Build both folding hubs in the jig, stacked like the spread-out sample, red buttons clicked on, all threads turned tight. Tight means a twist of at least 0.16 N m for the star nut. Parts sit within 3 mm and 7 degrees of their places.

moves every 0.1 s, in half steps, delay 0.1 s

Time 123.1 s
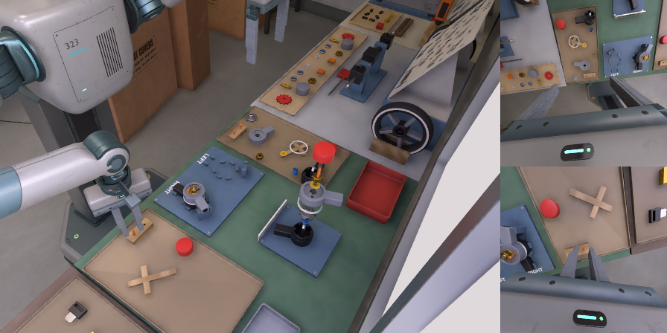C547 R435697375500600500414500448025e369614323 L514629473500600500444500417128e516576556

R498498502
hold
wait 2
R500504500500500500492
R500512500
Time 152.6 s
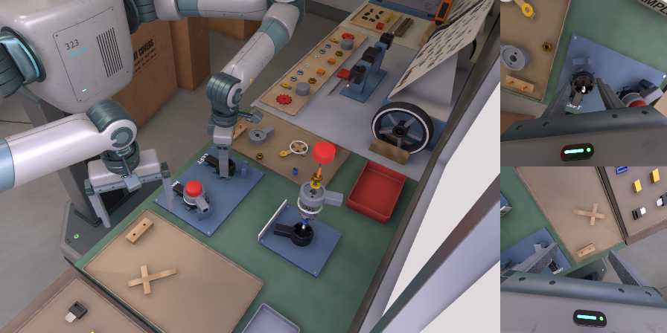C547 R443675371500600500406500467128e372603325 L489700434500600500492500400065e527610507

L548434504500502500500
L590462505500504500500
L633480504500506500470
L663492506500508500500
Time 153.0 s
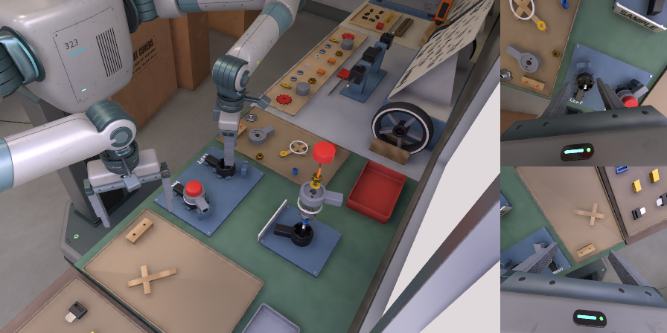C547 R443675371500600500406500467128e372602325 L497688434500600500491500400065e528604513

L677496508500508500500e507516540
L675500510500508500500
L663506508500508498500
L635524507498508498500
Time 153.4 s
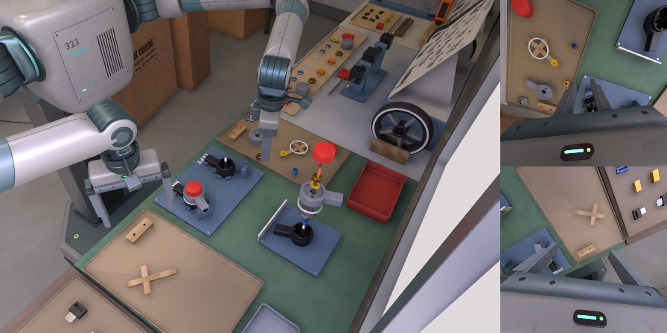C547 R443675371500600500406500467128e372602325 L521687435499600500487500401035e529605518

L603544505
L564556505
L534558504
L514542502
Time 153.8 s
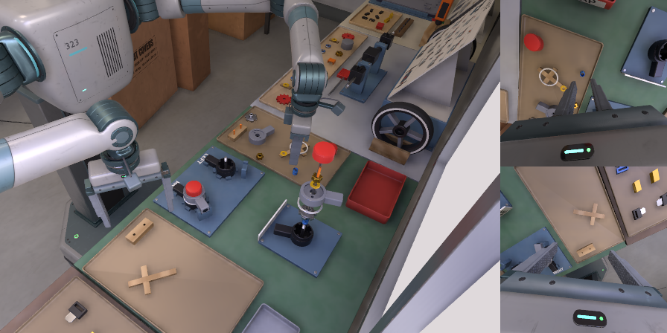C547 R443675371500600500406500467128e372602325 L540694435499600500484500401035e530612519

L504528501
L500512500500500498500
hold
hold
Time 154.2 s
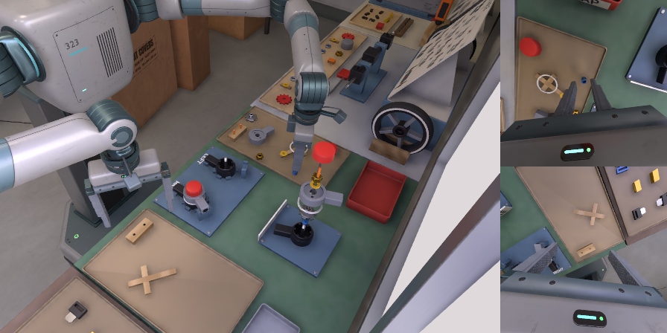C547 R443675371500600500406500467128e372602325 L541698435500600500484500401035e530614518

hold
hold
L498506502500500500492
L498512502
L498524502e500510490
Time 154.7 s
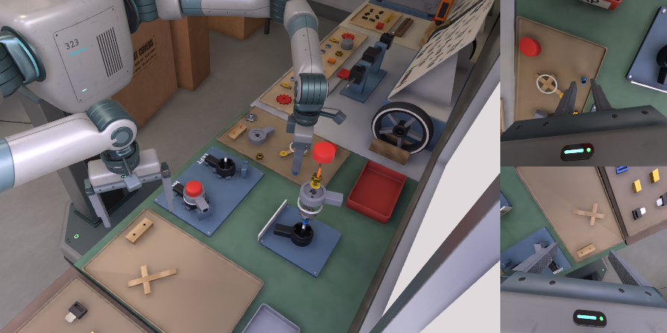C547 R443675371500600500406500467128e372602325 L541699435500600500484500401030e530614518

L500530502
L500526500
L500518500
L500510502
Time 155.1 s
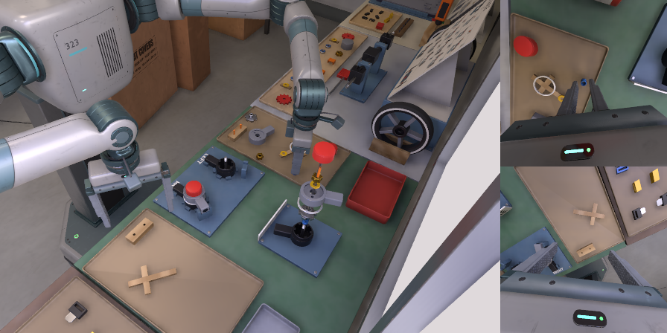C547 R443675371500600500406500467128e372602325 L541703435500600500484500401027e530616517

hold
hold
L498498502500500500484
hold
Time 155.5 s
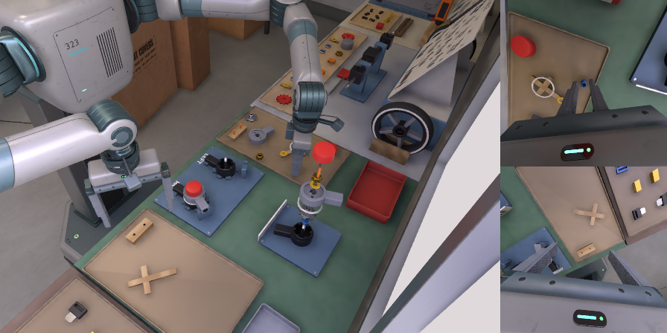C547 R443675371500600500406500467128e372602325 L541705435500600500484500401027e530617517

hold
hold
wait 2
L500486502
L500470502
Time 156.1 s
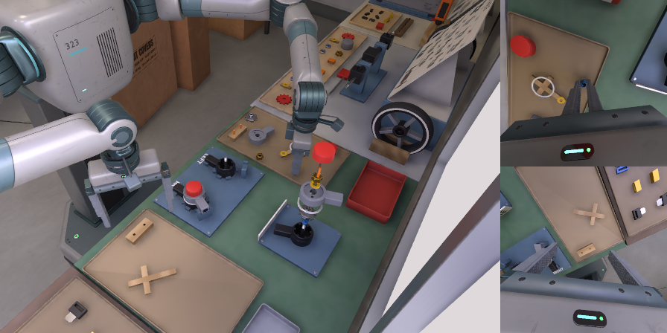C547 R443675371500600500406500467128e372602325 L541705435500600500484500401015e530617517

L500436502
L496406501
L480390501e495444505
L457396501e493440505
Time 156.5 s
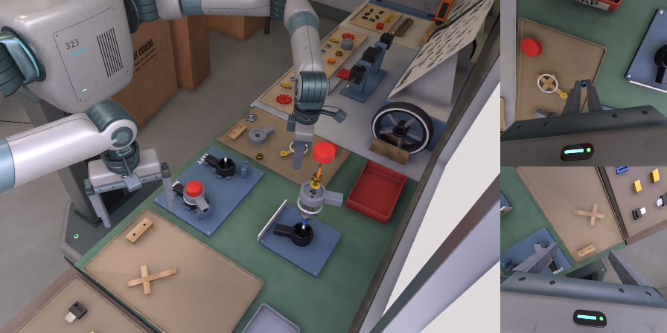C547 R443675371500600500406500467128e372602325 L541695435500600500484500401015e530613518

L419424500
L382454500
L352478499
L336492498
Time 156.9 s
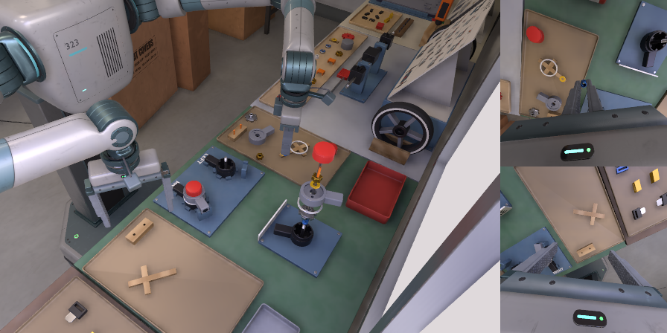C547 R443675371500600500406500467128e372602325 L528684435501600500484500401015e529605519

L334496498e494482466
L340500499e491482456
L358504500
L380510500
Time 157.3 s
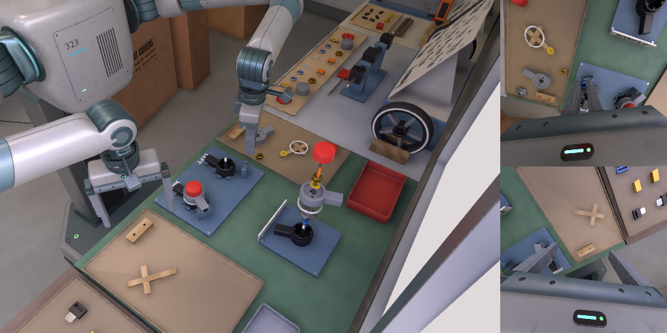C547 R443675371500600500406500467128e372602325 L504683434501600500484500401015e528601515

L413514499
L441518500
L467516503
hold
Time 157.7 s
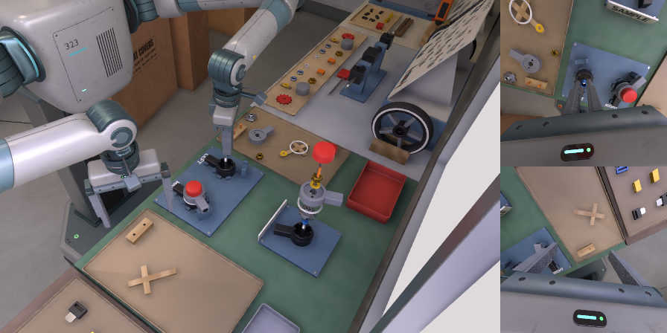C547 R443675371500600500406500467128e372602325 L490685434500600500484500401015e527601509

L493506503
hold
hold
hold
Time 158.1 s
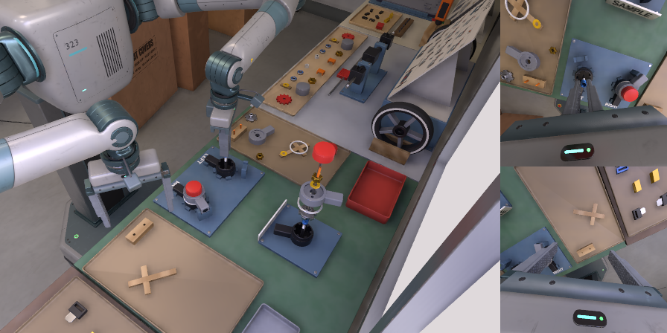C547 R443675371500600500406500467128e372602325 L489687434500600500484500401015e527602508

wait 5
L500504502
L500510502
L500522502
L500530502
L500536502
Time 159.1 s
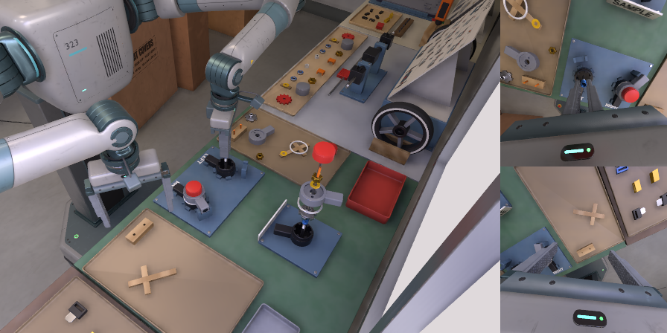C547 R443675371500600500406500467128e372602325 L489688434500600500484500401015e527603508

L500540502
L500540502
L498536502
L498526502
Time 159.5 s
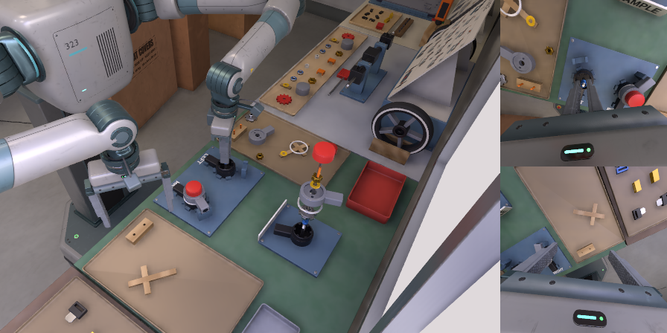C547 R443675371500600500406500467128e372602325 L489694434500600500484500401015e527607507

L498516502
hold
hold
hold
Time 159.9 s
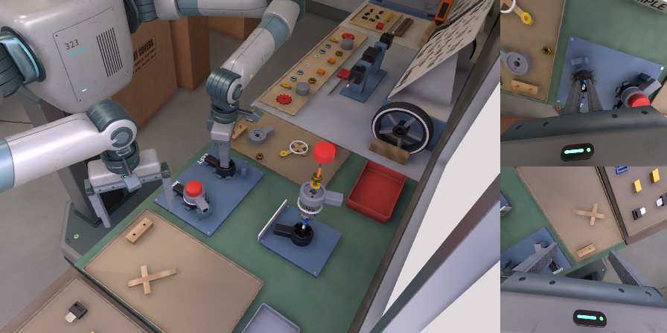C547 R443675371500600500406500467128e372602325 L489698434500600500484500401015e527609507

hold
L500498502500500500510
L500498502500500500508
hold
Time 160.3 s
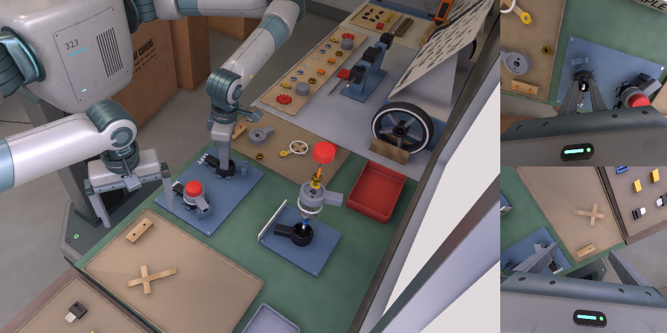C547 R443675371500600500406500467128e372602325 L489698434500600500484500401024e527609507

hold
L500492502
L500482502
L499464504
L501442508e498462514
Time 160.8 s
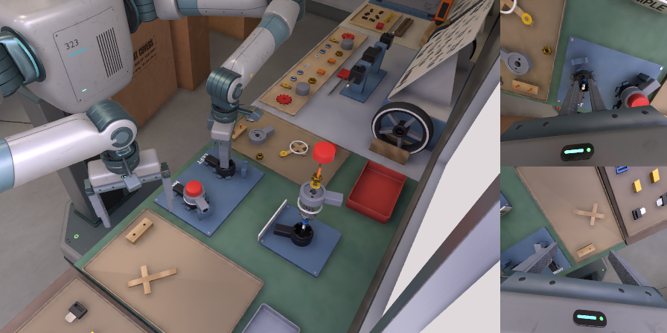C547 R443675371500600500406500467128e372602325 L489697434500600500484500401023e527609507

L506438525500502500500e501460533
L515450555500504500500e504468560
L525472593500508500500e511486601
L537488630500510500500e511500638
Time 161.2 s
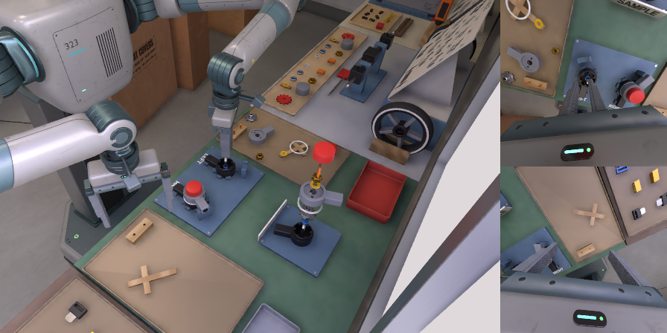C547 R443675371500600500406500467128e372602325 L490688438500600500482500402023e527603511

L544494656500512500500e506506669
L548498671500512500500e494514688
L549498675500514500511e480516700
L547498676500514500500e464522701
